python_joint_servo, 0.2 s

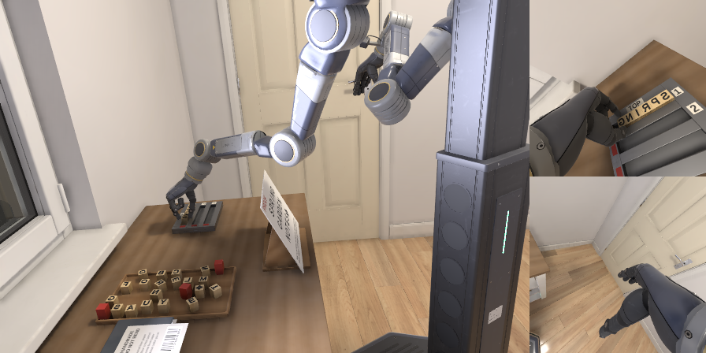R joints -66 50 71 128 -37 -98 -36, 422 -165 335, 0 0 -100, 100 0 0, 96, tips 15 -12 123, 21 106 124, 4 106 125, -13 107 122, -28 104 102. L joints 23 31 6 47 -30 -50 47, 542 493 41, 0 0 -100, -47 -88 0, 12, tips 14 -29 124, 15 -65 125, 7 -45 63, -10 -43 56, -22 -41 51. Torso joints 687. Base. Camera -587 724 550, 85 -40 -34, -46 -88 -10
right.servo_j([-1.148, 0.868, 1.246, 2.228, -0.654, -1.703, -0.631])
right.gripper.move(0.096)
right.move_thumb(0.015, -0.012, 0.123)
right.move_index(0.021, 0.106, 0.124)
right.move_middle(0.004, 0.106, 0.125)
right.move_ring(-0.013, 0.107, 0.122)
right.move_little(-0.028, 0.104, 0.102)
left.servo_j([0.398, 0.546, 0.105, 0.822, -0.519, -0.864, 0.817])
left.gripper.move(0.012)
left.move_thumb(0.014, -0.029, 0.124)
left.move_index(0.015, -0.065, 0.125)
left.move_middle(0.007, -0.045, 0.063)
left.move_ring(-0.010, -0.043, 0.056)
left.move_little(-0.022, -0.041, 0.051)
torso.move(0.687)
base.move(0.000, 0.000, 0.000)

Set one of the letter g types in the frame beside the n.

right.servo_j([-1.150, 0.868, 1.246, 2.230, -0.654, -1.703, -0.632])
left.servo_j([0.424, 0.507, 0.118, 0.954, -0.463, -0.929, 0.711])
left.move_thumb(0.015, -0.029, 0.124)
left.move_index(0.015, -0.066, 0.125)
left.move_middle(0.007, -0.044, 0.066)
left.move_ring(-0.010, -0.042, 0.060)
left.move_little(-0.021, -0.040, 0.055)
